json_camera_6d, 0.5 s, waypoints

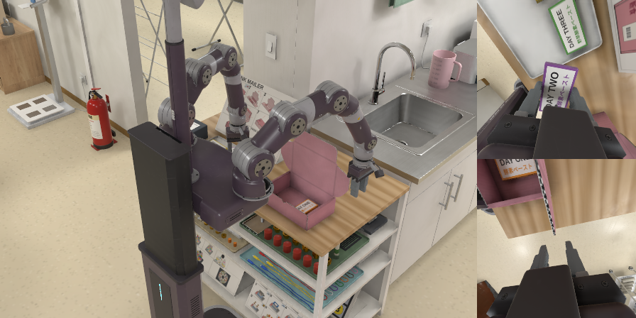R 442 116 1980, 2 82 57, 75 -39 53, 36. L -4 -26 2313, 0 82 58, 99 -7 10, 55. Base. Camera 1393, -1 -82 -57
{"right": {"position": [0.442, 0.116, 1.980], "rotation": [-0.662, -0.421, 0.621, 0.750, -0.391, 0.534], "gripper": 0.036}, "left": {"position": [-0.004, -0.026, 2.313], "rotation": [-0.120, -0.574, 0.810, 0.993, -0.070, 0.097], "gripper": 0.055}, "base": [0.000, 0.000, 0.000]}

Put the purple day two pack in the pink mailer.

{"right": {"position": [0.442, 0.117, 1.980], "rotation": [-0.662, -0.421, 0.621, 0.750, -0.391, 0.534], "gripper": 0.036}, "left": {"position": [0.140, 0.035, 2.194], "rotation": [0.472, -0.507, 0.722, 0.882, 0.268, -0.389], "gripper": 0.045}, "base": [0.000, 0.000, 0.000]}
